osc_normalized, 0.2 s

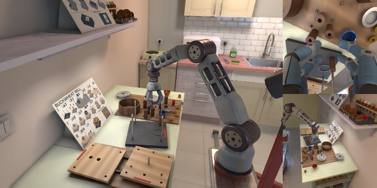R 755 -344 125, -8 13 -99, -87 -50 0, 34, tips 18 -25 147, 18 25 146, -18 25 147, -18 -25 147. Base. Camera 550 812 746, 22 -88 -43, -97 -25 1

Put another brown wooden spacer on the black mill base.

[0.008, -0.012, -0.110, -0.005, -0.003, 0.000, 0.46, 0.000, 0.000, 0.000, 0.000, 0.000, 0.000, 0.000, 0.000, 0.000, 0.000, 0.000, 0.000, 0.000, 0.000, 0.000]
